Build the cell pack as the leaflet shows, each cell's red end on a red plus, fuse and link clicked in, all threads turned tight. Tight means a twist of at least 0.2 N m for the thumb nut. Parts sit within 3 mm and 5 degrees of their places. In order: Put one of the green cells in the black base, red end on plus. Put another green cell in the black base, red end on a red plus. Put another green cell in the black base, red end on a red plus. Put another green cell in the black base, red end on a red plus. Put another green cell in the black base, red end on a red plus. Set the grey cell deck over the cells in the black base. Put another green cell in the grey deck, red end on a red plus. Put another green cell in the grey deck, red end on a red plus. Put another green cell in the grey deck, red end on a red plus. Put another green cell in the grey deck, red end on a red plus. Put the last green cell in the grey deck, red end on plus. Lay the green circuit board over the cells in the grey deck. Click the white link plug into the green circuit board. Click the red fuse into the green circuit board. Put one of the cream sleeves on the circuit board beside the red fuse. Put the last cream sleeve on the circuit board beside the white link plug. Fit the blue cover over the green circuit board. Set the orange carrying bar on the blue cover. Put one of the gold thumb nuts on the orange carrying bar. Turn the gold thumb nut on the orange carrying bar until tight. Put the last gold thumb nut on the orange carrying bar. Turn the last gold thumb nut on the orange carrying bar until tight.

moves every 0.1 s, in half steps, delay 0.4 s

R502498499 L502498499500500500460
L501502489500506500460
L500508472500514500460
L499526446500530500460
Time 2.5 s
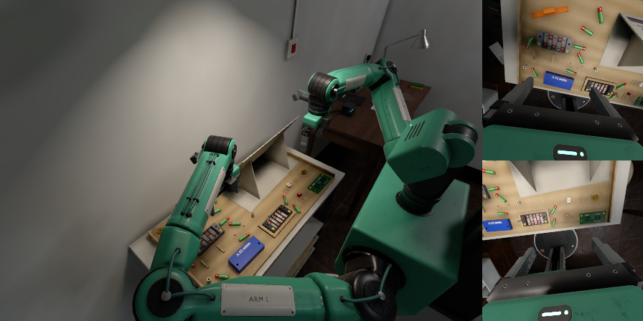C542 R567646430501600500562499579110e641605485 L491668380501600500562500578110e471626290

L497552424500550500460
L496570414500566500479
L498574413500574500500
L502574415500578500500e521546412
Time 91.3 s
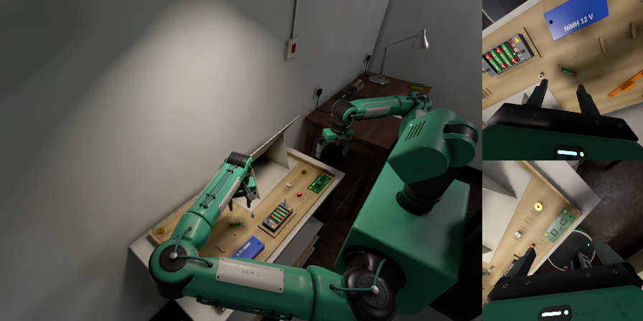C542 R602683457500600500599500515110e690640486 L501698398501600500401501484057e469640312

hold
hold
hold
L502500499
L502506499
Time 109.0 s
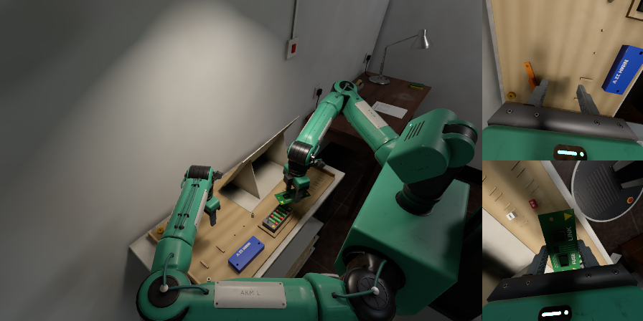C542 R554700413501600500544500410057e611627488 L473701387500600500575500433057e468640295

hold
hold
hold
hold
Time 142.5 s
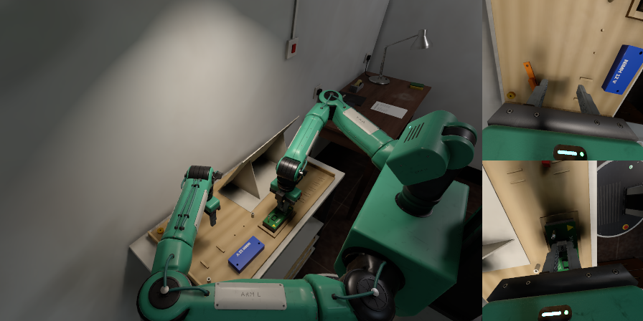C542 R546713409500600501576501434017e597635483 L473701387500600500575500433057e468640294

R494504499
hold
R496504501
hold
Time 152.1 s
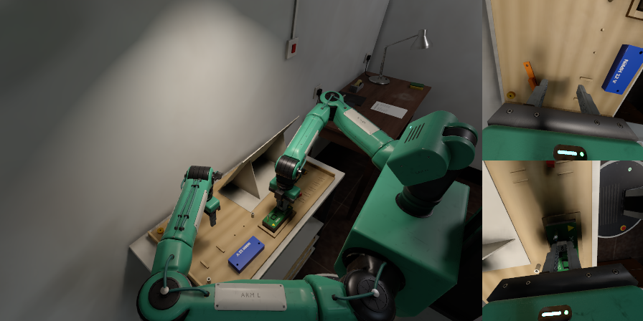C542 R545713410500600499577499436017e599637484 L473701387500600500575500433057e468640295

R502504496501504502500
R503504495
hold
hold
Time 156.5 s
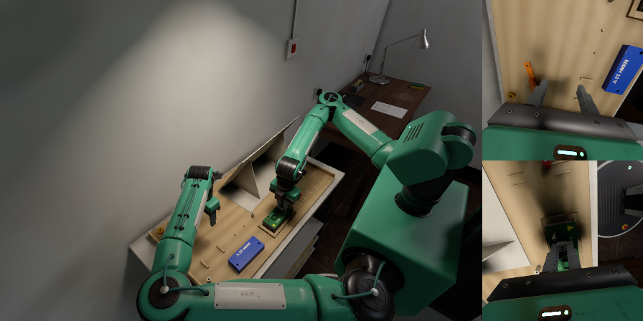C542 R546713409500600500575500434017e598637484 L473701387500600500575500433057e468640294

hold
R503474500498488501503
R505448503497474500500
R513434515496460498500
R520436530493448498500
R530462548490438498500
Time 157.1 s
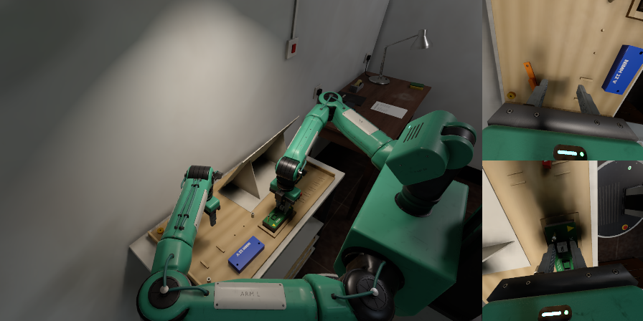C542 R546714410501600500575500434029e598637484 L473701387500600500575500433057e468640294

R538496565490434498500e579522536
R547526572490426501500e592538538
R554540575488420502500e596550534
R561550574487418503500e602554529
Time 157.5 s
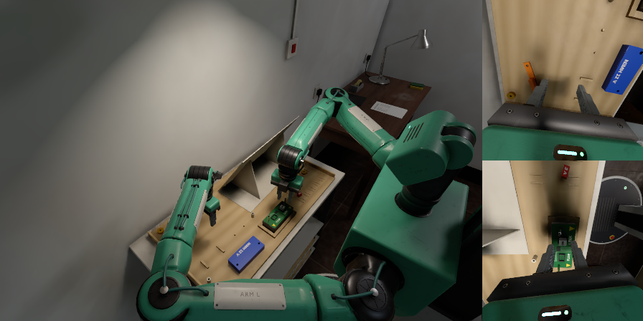C542 R547703412501600498588498452032e605633487 L473701387500600500575500433057e468640294

R565552568487422503500e602548522
R555548550490440503500
R538540533494462502500
R520524515497480500500
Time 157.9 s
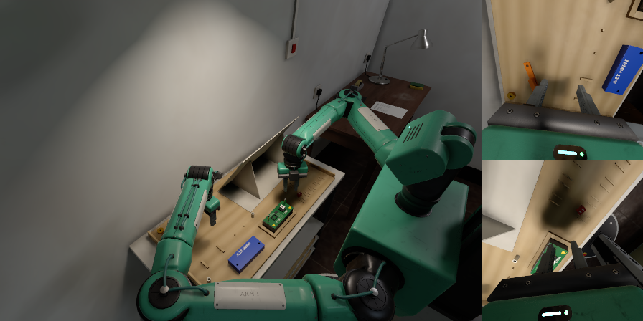C542 R557705427505599490599496509032e624640494 L473701387500600500575500433057e468640294

hold
hold
hold
hold
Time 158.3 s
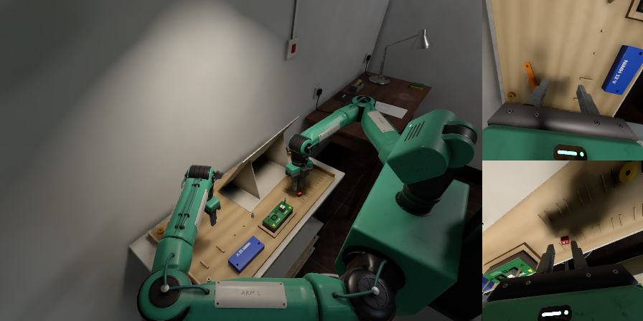C542 R568715439509598485586500551032e641649497 L473701387500600500575500433057e468640294

hold
R500498500
hold
R499498498
hold
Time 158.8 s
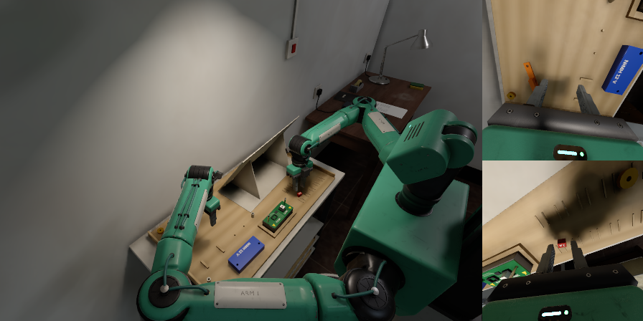C542 R569716439509598485584500554032e642650497 L473701387500600500575500433057e468640295

hold
hold
R503512495
R504524489500498500500
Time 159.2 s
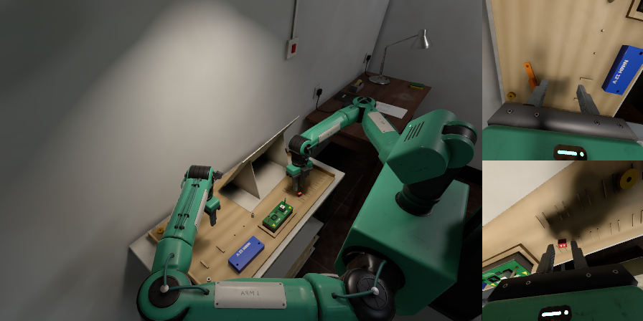C542 R568716440509598485584500554032e642649497 L473701387500600500575500433057e468640295

R504532489
R504530492
R505518496
hold
hold
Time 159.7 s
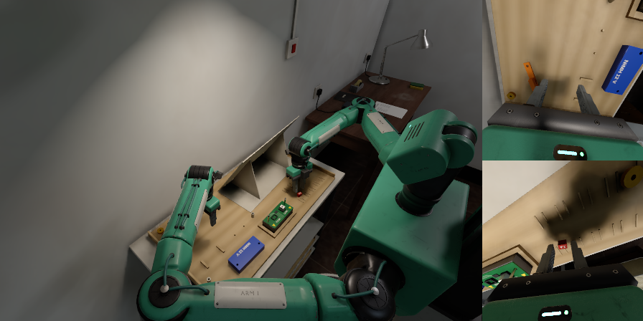C542 R569719439510598485584500554032e641651497 L473701387500600500575500433057e468640295

hold
R502498499501500502468
hold
hold
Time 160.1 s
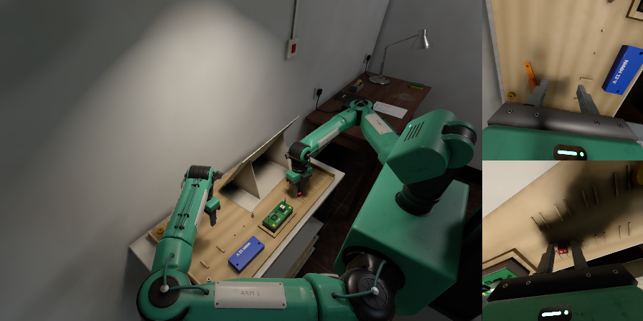C542 R569723438510598485584500554032e640653497 L473701387500600500575500433057e468640295

hold
hold
hold
R497484497502514499500
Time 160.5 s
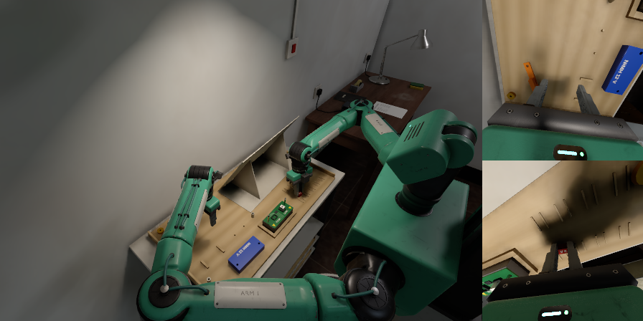C542 R569723438509598485584500554018e641653497 L473701387500600500575500433057e468640295

R494468489506530498500
R490460475509548498500e475474498
R485460460510564497500e461470496
R482468453510574497500e447474492
R482476450510578497500e444480492
R483482452510580499500e445484491
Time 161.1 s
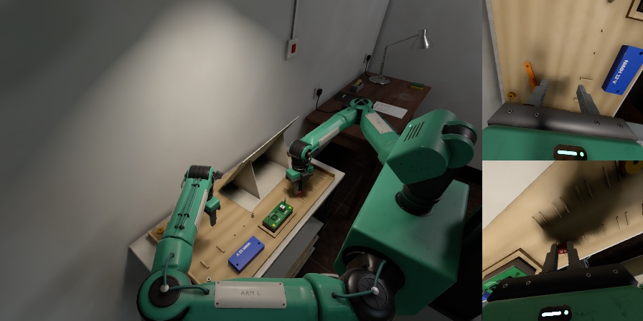C542 R568719436508599487591498541018e640651497 L473701387500600500575500433057e468640295

R483484452508582501500e446480488
R484484453507582502500
R486484455508580504500
R483484457507580505500
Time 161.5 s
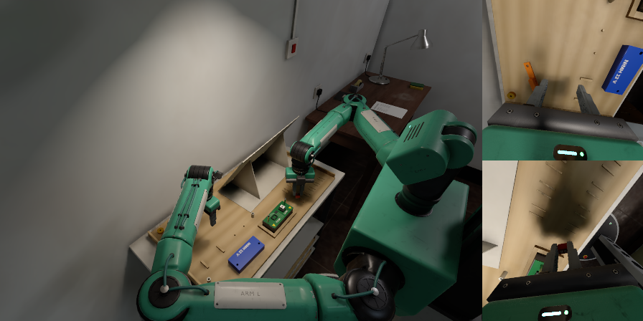C542 R565713428505599491600495496018e630646496 L473701387500600500575500433057e468640295

R481482459504580505500
R476478468502580506500
R470476476504580507500e454472476
R464482475504580507500
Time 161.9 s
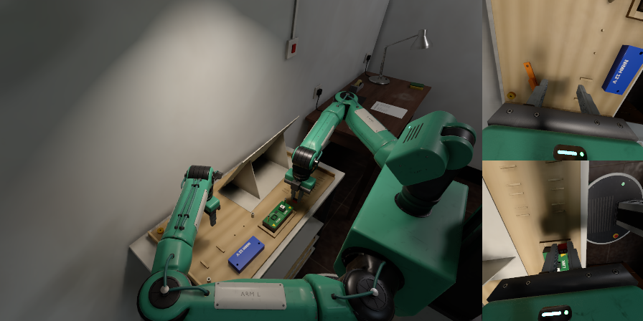C542 R560710417499600498575499434018e618641493 L473701387500600500575500433057e468641295

R462490470502580509500
R459496466501580510500
R458500465499580511500
R454506463497578513500
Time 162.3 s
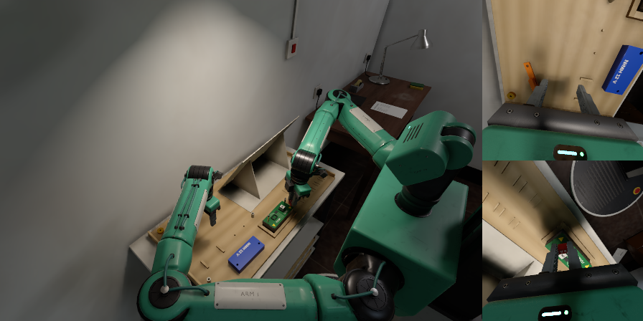C542 R554705411494600503526504404018e607637488 L473701387500600500575500433057e468641295

R455512465497572513500e442502462
R465520474499558511500e454506470
R480524485499542508500e471512480
R493518495498522504500
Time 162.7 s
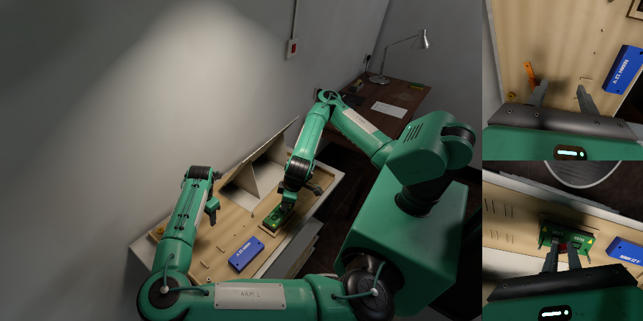C542 R545705403490599508468504405018e595634481 L473701387500600500575500433057e468641295

hold
R503498500
hold
hold
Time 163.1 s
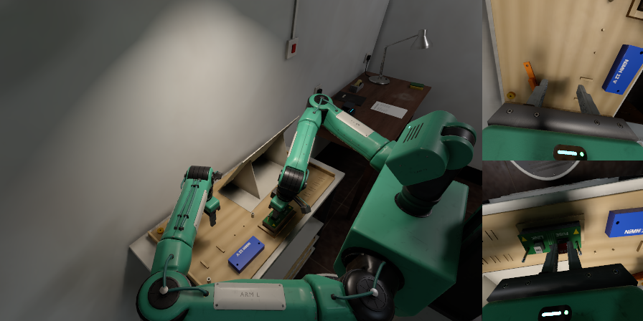C542 R538710399487599512435501424018e585635475 L473701387500600500575500433057e468640295

hold
hold
R504498502
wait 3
R502502499
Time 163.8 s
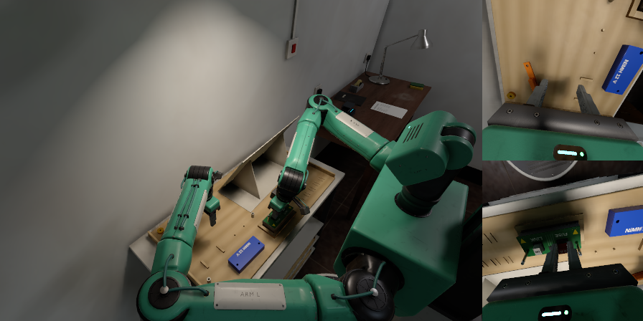C542 R538710399487599511434500425018e584636475 L473701387500600500575500433057e468640294

R502506499
R503510500
R503510500
R503510500
hold
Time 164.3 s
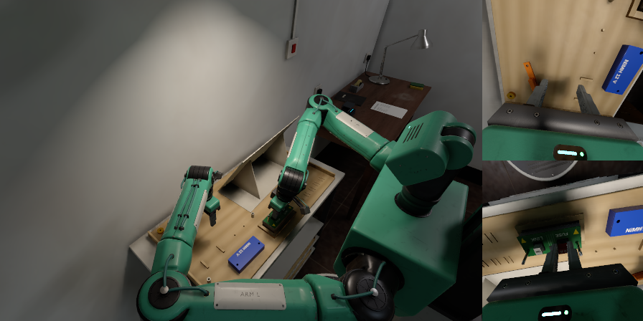C542 R538710399487599511434500425018e584636475 L473701387500600500575500433057e468640294

hold
hold
R503506500
R503510500
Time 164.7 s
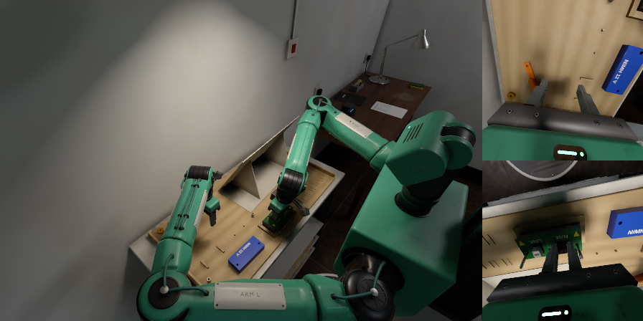C542 R538712399487599511434500425018e584638475 L473701387500600500575500433057e468640294

R503514500500502500500
R503518500
R503522500
R503524500
hold
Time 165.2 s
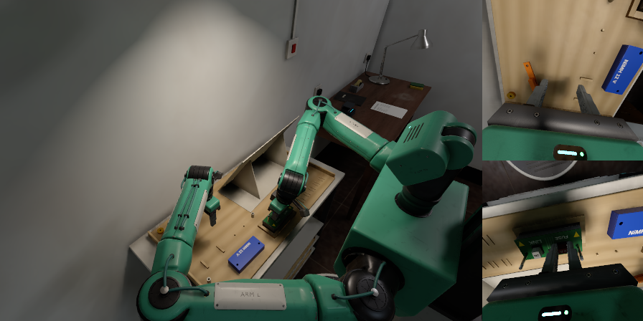C542 R538713399487598512434500425018e584638475 L473701387500600500575500433057e468640294

hold
R503516500
R503510500
R503504500
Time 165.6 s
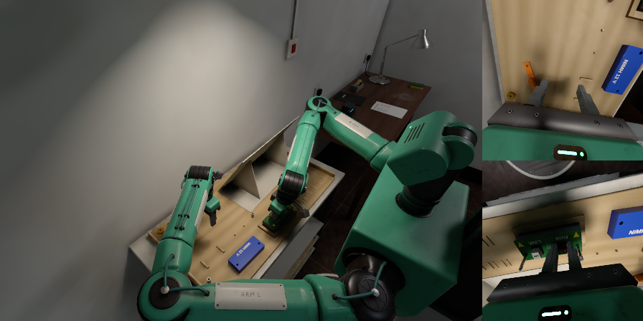C542 R538713399486598512434500425018e583638475 L473701387500600500575500433057e468641295

R503502500
R503500500
R503500500500500500500
hold
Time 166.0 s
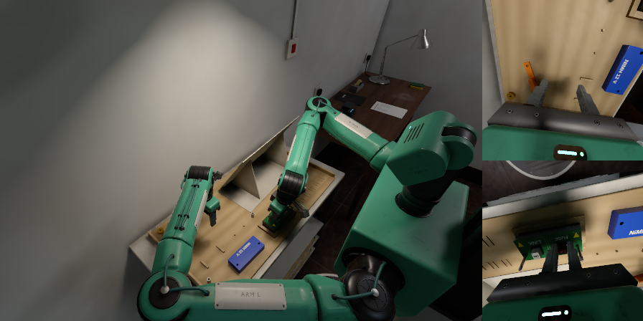C542 R538713399486598512434500425018e583638475 L473701387500600500575500433057e468641295

hold
R503500500500500500512
hold
hold
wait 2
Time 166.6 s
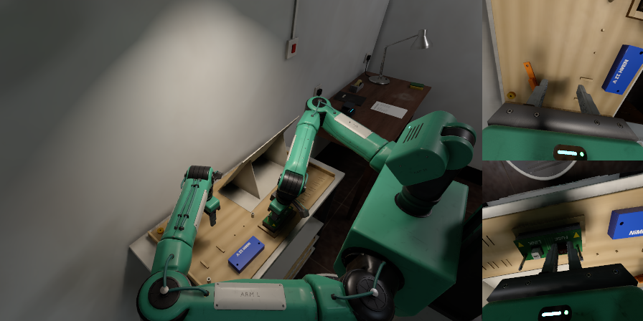C542 R538713399487598512434500425018e584638475 L473701387500600500575500433057e468640294

hold
R507474496500500500496
R509450492500496500500
R507438489500482500500
R499440490499468498500e513470503
R483452504499458498500e518478509
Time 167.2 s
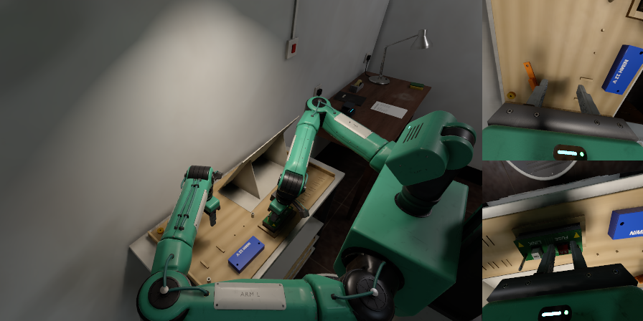C542 R538713399487598512434500425030e583638475 L473701387500600500575500433057e468640294

R465472521499452498500
R448498538500440500500
R436522545500432503500
R433550545500438503500
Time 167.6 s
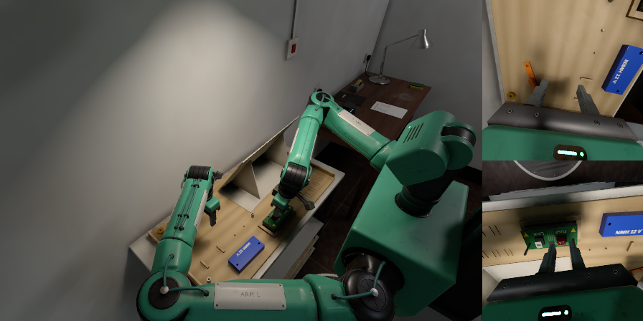C542 R539704397486598511441500419026e585632475 L473701387500600500575500433057e468640294

R438568538501452502500
R455570521501474502500
R474560509
R490534501500498503500
